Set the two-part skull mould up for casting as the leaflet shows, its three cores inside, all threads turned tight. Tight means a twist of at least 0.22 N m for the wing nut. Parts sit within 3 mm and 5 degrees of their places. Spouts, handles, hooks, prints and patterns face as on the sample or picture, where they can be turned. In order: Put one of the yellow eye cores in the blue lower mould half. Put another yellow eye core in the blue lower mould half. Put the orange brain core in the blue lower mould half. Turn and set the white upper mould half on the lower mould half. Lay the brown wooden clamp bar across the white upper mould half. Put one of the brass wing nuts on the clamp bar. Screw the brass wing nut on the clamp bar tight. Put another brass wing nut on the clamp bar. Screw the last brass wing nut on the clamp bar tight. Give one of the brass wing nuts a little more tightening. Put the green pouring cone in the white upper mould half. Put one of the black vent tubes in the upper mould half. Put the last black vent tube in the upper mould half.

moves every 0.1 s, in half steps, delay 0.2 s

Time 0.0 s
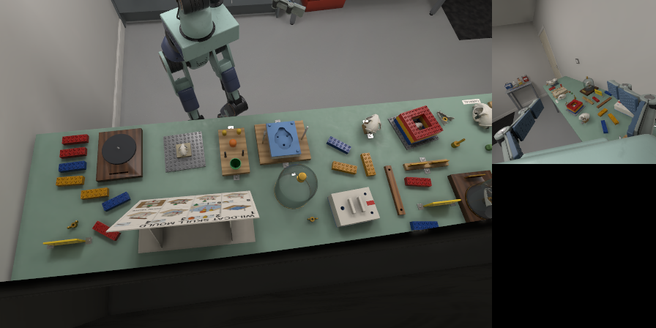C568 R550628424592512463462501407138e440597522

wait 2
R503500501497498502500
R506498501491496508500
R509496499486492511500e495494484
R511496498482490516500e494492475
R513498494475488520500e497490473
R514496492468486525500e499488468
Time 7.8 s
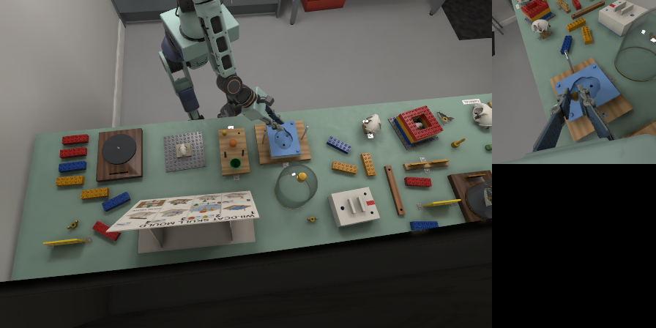C568 R543730381566575491487500401018e470607433

R524502492
R510500496
hold
R500500500
hold
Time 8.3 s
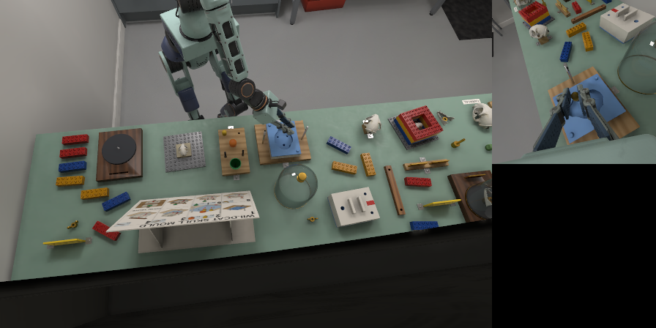C568 R551731379566574491487500401018e475610431

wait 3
R500508500
R502518499
R501524497
R499524498
R500520500
R500518500
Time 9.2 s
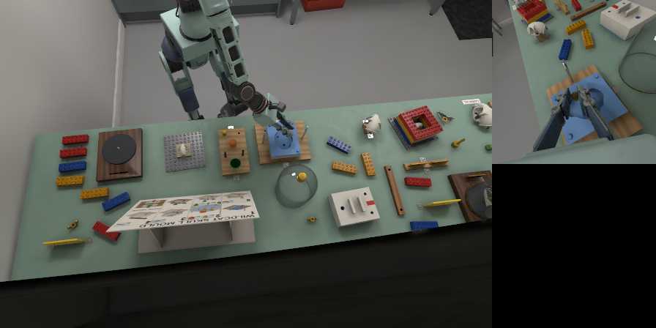C568 R551734379566574491487500401018e476612428

R500514500
R500514500
hold
hold
R500502500
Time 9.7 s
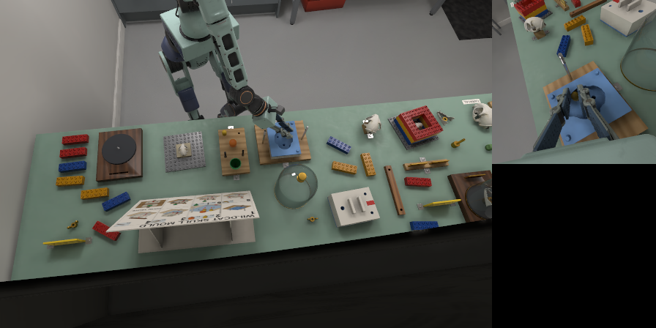C568 R551739379567574491487500401018e476615425

hold
R500502500502500499510
hold
hold
hold
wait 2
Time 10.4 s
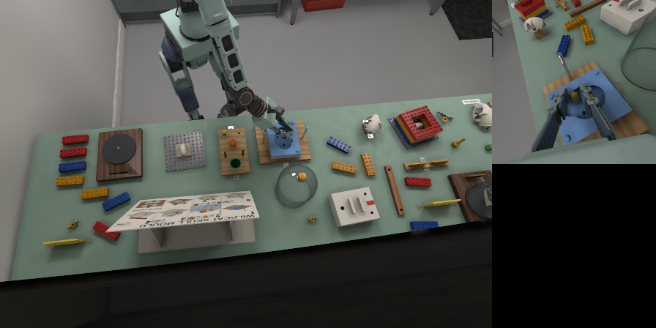C568 R551739379567574491487500401028e476615425

R500486500
R498470501499500503503
R492460503500504504500
R483458506501512506500
R472466508504522510500
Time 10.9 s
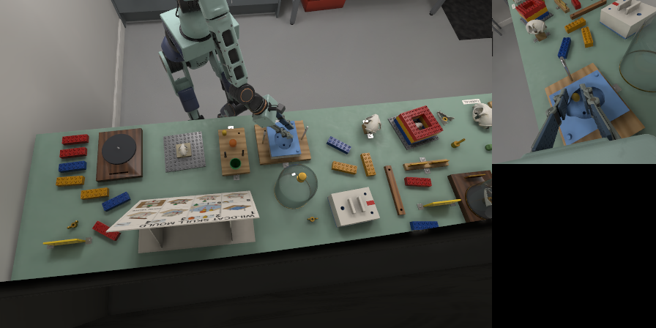C568 R551735379566575491487500401031e476613427

R469474510503530512500
R464482511506534513500
R460486511506536513500
R459492509505536511500
R460496508506536510500
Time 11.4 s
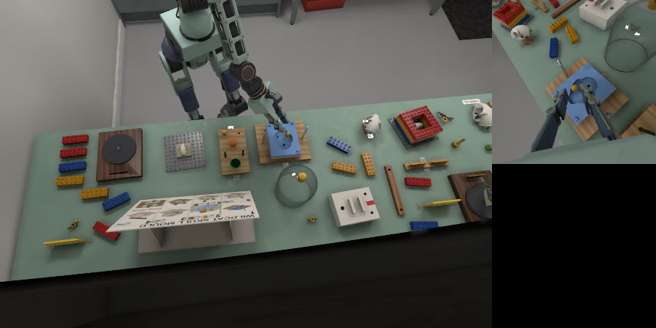C568 R542727381555581479462501407031e475603441

R459498509505536508500
R459500509504536507500
R457504506503538508500
R455506504503538508500
R458508505501538506500
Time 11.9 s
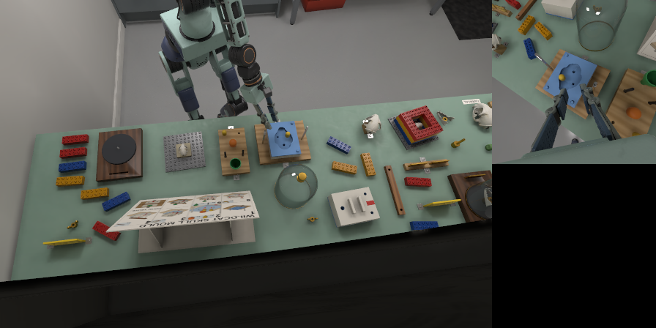C568 R531726384539586466433501426031e475597452

R457510503500538504500
R458512500499538503500
R457514499499540503500e539504528
R457514499498538504500e546508528
R458512498495538503500e542510526
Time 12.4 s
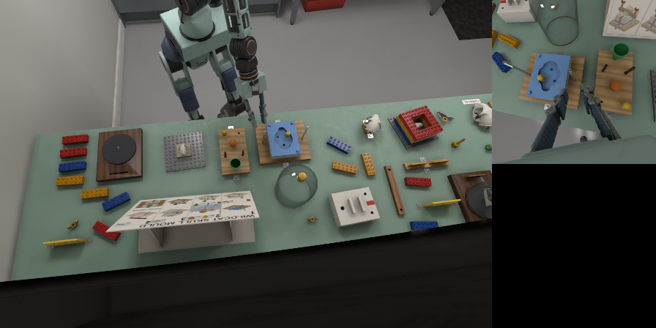C568 R520728384522587456411499454031e481596461

R455512495494540501500e529508512
R457512496494538501500e518508503
R457514496493536500500e516508495
R456514497491536501500e517510494
R457510496488536500500
